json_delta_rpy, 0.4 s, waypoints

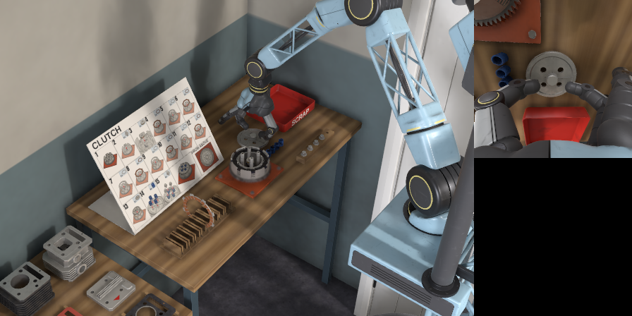R 753 -117 32, 8 1 -100, 100 4 8, 44, tips 0 -35 159, 30 112 167, 0 32 161, -30 111 167. Base. Camera -359 1367 1486, 48 -60 -65, -78 -63 1

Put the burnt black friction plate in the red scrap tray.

{"arm": {"position": {"x": -4.2, "y": 6.9, "z": 25.2}, "rotation": {"roll": 0.0, "pitch": 0.1, "yaw": 0.0}, "grip": 0.50, "thumb": {"thumb_x": 0.0, "thumb_y": -18.2, "thumb_z": 16.9}, "index": {"index_x": 0.0, "index_y": 12.2, "index_z": -9.6}, "middle": {"middle_x": 0.0, "middle_y": 18.6, "middle_z": 17.6}, "ring": {"ring_x": 0.0, "ring_y": 13.0, "ring_z": -9.7}}}
